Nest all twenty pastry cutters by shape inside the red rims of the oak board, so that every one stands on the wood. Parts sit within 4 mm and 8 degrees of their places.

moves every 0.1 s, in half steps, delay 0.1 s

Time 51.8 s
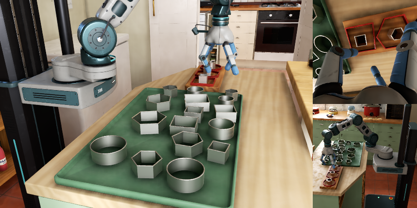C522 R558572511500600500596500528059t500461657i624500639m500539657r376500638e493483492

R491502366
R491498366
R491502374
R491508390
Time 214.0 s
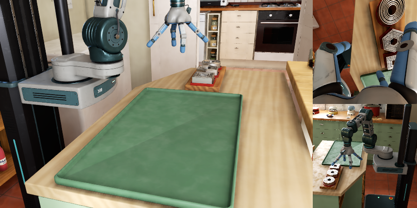C522 R519558554501600501519500402113t500434658i624500638m500566657r376500638e470470503

R469500486
R484500492
R493500496
hold
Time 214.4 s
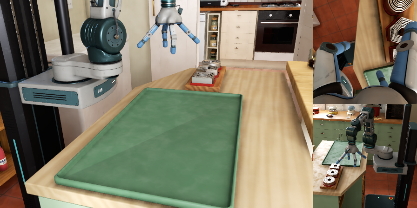C522 R513558551500600500519500402113t500434658i624500638m500566657r376500638e467470500

hold
hold
hold
hold
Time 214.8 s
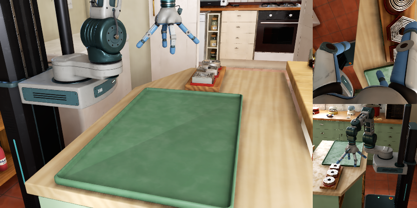C522 R513558551500600500519500402113t500434658i624500638m500566657r376500638e468470500

hold
hold
hold
hold
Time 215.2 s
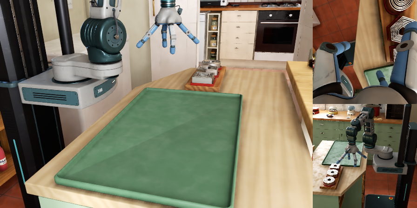C522 R513558551500600500519500402113t500434658i624500638m500566657r376500638e468470500

done
